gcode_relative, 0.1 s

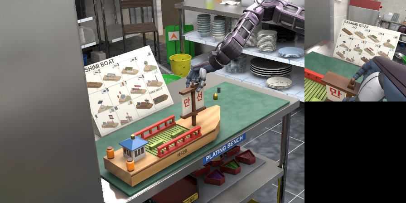R 549 100 1052, 20 47 -86, 93 -37 1, 26, tips 12 13 105, 13 66 106, 5 37 62, -8 34 55, -18 32 48. Base. Camera -49 1428 1673, 46 -78 -42, -88 -48 -7

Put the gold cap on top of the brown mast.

G91 G1 X0.1 Y0.2 Z5.2 A0.0 B0.0 C0.0 S24.9
M100 (little) -0.6 0.5 1.0
